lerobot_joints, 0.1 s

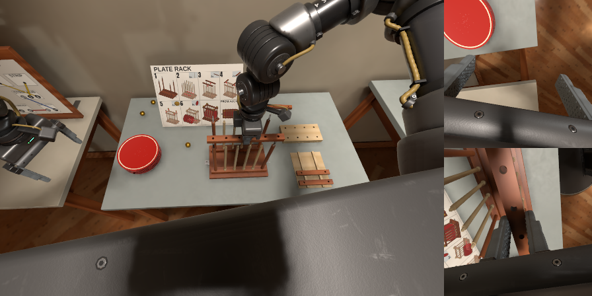R joints 107 19 -116 128 -64 1 114, 400 -143 1087, 0 0 -100, -99 15 0, 21. L joints 119 59 -122 129 -75 7 -143, 401 380 1133, 0 0 -100, -87 50 0, 110. Torso joints 895. Base. Head -11 61. Camera 114 -12 1572, 47 -9 -88, -18 -98 0
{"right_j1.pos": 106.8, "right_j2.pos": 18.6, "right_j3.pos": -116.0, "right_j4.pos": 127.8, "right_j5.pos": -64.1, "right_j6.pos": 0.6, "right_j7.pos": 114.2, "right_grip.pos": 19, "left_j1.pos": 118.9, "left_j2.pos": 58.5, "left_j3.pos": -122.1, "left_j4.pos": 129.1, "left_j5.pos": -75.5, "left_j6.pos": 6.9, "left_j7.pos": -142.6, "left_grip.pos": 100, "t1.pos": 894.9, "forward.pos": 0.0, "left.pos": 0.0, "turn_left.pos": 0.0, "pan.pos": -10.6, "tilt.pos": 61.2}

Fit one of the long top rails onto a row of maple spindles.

{"right_j1.pos": 106.4, "right_j2.pos": 18.6, "right_j3.pos": -116.2, "right_j4.pos": 127.7, "right_j5.pos": -64.1, "right_j6.pos": 0.1, "right_j7.pos": 114.1, "right_grip.pos": 0, "left_j1.pos": 118.9, "left_j2.pos": 58.4, "left_j3.pos": -122.0, "left_j4.pos": 129.2, "left_j5.pos": -75.5, "left_j6.pos": 6.9, "left_j7.pos": -142.4, "left_grip.pos": 100, "t1.pos": 894.8, "forward.pos": 0.2, "left.pos": 0.0, "turn_left.pos": 0.0, "pan.pos": -10.6, "tilt.pos": 61.2}
